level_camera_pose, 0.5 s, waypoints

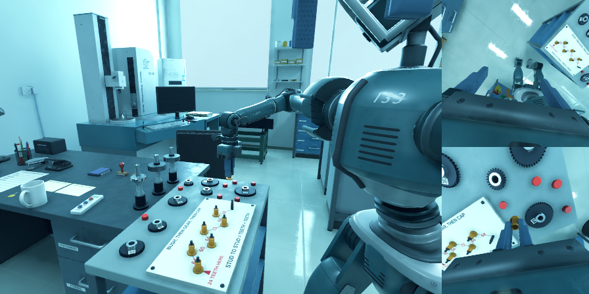R 34 342 886, 0 100 0, 56 0 83, 15. L 92 -46 203, 0 100 0, -15 0 99, 110. Base. Camera 445, 0 26 97, 100 0 0
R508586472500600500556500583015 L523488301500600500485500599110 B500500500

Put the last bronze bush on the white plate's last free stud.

R510589441500600499530501595000
